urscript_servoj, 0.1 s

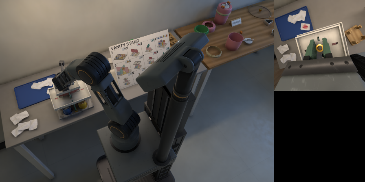R joints 57 16 125 -78 24 -72, 243 -425 224, -6 -64 -77, -100 10 0, 21. Torso joints 535. Base. Camera 222 446 1219, -26 -53 -81, -90 43 1
servoj([1.0020, 0.2875, 2.1797, -1.3558, 0.4167, -1.2611])
rq_move(198)
set_torso([0.535])
set_base([0.000, 0.000, 0.0000])

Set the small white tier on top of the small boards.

servoj([0.9996, 0.3003, 2.1819, -1.3889, 0.4150, -1.2220])
rq_move(254)
set_base([0.000, 0.000, -0.0005])
